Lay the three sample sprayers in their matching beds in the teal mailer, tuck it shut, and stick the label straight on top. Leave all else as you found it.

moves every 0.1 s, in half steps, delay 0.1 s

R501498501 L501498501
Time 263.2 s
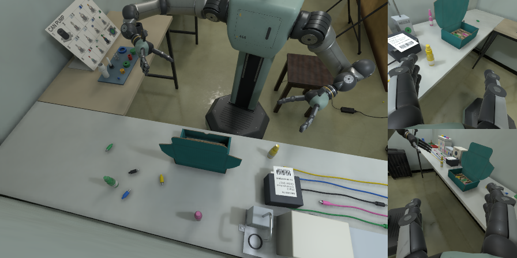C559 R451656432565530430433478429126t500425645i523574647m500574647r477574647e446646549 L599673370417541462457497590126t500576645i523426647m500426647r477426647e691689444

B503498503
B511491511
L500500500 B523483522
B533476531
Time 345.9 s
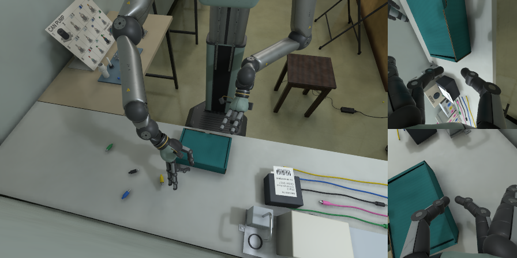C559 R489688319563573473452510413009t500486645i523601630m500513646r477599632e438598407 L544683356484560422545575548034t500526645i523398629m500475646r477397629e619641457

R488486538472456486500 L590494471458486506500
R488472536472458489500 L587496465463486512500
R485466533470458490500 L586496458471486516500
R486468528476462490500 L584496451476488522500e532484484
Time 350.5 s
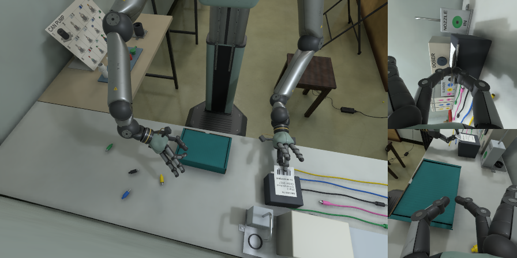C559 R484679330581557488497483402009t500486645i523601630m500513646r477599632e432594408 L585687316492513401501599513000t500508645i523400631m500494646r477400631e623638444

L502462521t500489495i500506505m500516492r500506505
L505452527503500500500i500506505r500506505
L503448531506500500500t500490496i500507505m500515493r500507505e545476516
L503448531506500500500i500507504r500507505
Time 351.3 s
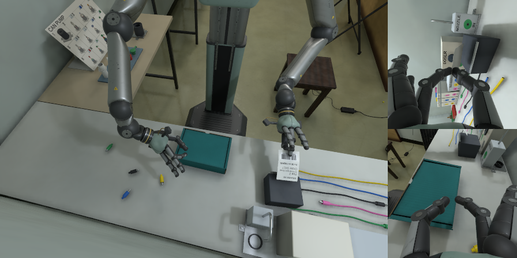C559 R484679330581557488497483402009t500486645i523601630m500513646r477599632e432594408 L585671325492518402502598518000t500507644i523415642m500494646r477415642e637631451

L500498503i500507503r500505503
Lr500505502
hold
L493494502500502500500
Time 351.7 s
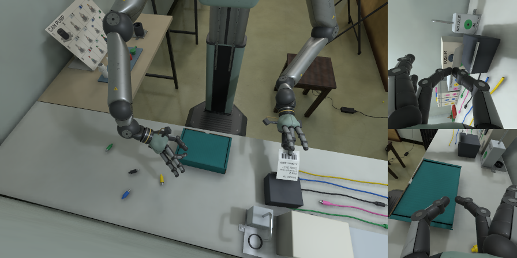C559 R485679330581557488497483402009t500486645i523601630m500513646r477599632e432594408 L585671325492518402502598518000t500507644i523422645m500494646r477421645e637631451

L482486502
L460470501503502500500
L439454499506504500500
L425446500504504499500
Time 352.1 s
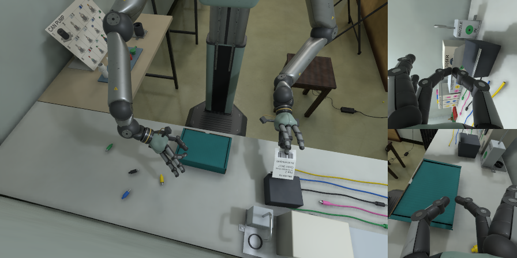C559 R485679330581557488497483402009t500486645i523601630m500513646r477599632e432594408 L579667325490520402502598520000t500507644i523422645m500494646r477422645e636632450

L418446501504504499500
L417452505506504500500
L421462509504504499500
L422476517503504500500e450522485
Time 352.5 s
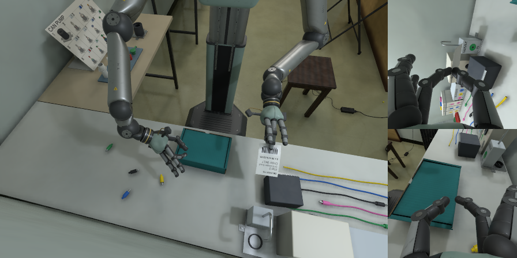C559 R484679330581557488497483402009t500486645i523601630m500513646r477599632e432594408 L560655325487524404504597524000t500507644i523422645m500494646r477422645e625638447

L422490522503504500500
L423502528503504500500
L423514534503504500500
L424520538
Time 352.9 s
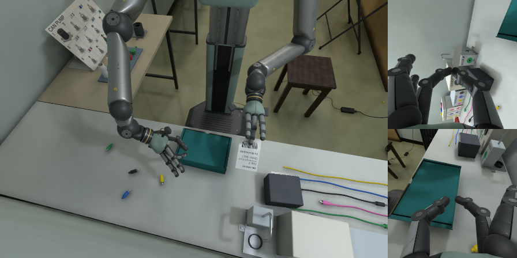C559 R484679330581557488497483402009t500486645i523601630m500513646r477599632e432594408 L544655330485526405505596526000t500507644i523422645m500494646r477422645e617641446

L427524538503502500500
L426526539
L426526539503502500500e441512506
L427524538503502500500
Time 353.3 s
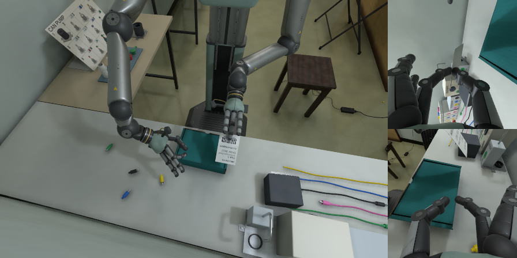C559 R484679330581557488497483402009t500486645i523601630m500513646r477599632e432594408 L528661338483528405505596528000t500507644i523422645m500494646r477422645e603645450

L427524538503504500500
L433524535504502499500
L437528533504502499500
L452532523506502500500
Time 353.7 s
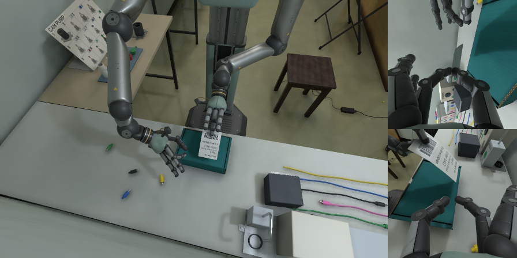C559 R484679330581557488497483402009t500486645i523601630m500513646r477599632e432594408 L510668346482531407506595530000t500507644i523422645m500494646r477422645e587647453

L475540512510502498500
L493540504511500497500
L501538504513500498500
L503534506514500497500
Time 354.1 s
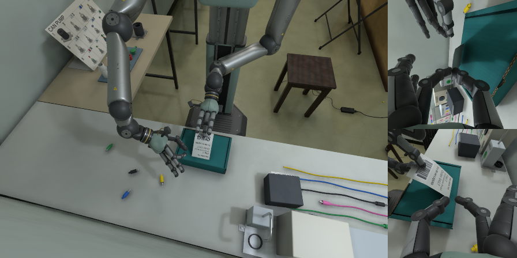C559 R484679330581557488497483402009t500486645i523601630m500513646r477599632e432594408 L506677348482539410508592538000t500507644i523422645m500494646r477422645e583646453

L503528508514500497500
L503518508510500498500
L504512507507500498500
L503506503506500500500
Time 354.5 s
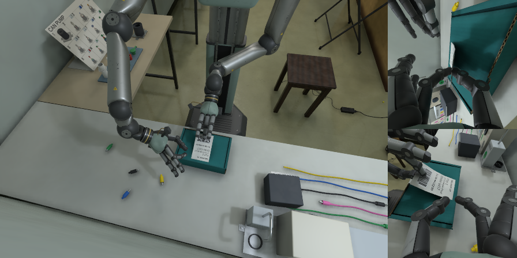C559 R484679330581557488497483402009t500486645i523601630m500513646r477599632e432594408 L506682349483546413509589545000t500507644i523422645m500494646r477422645e582646453

hold
hold
R504498501
R510500501
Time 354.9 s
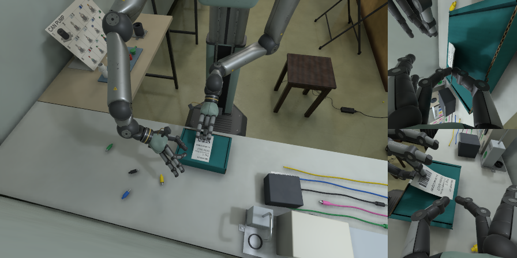C559 R484679330581557488497483402009t500486645i523601630m500513646r477599632e432594408 L506683349483547414509588546000t500507644i523422645m500494646r477422645e582646453

R518502501 L503498503
R533506498
R545510494
R552514492499500501500
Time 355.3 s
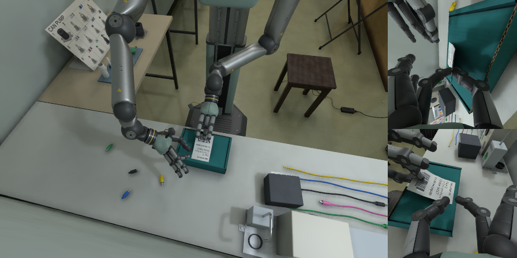C559 R491681329581557488497483402009t500486645i523601630m500513646r477599632e436595407 L506683349483547414509588546000t500507644i523422645m500494646r477422645e582646454

R552514492
R545518497
R535522501 L501498501
R521524504
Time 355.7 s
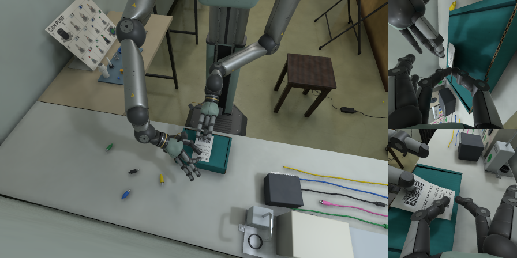C559 R499685328581557488497482402009t500486645i523601630m500513646r477599632e442598405 L507683349483547414509588546000t500507644i523422645m500494646r477422645e582646454

R510522504
R504516504
R500508503
hold
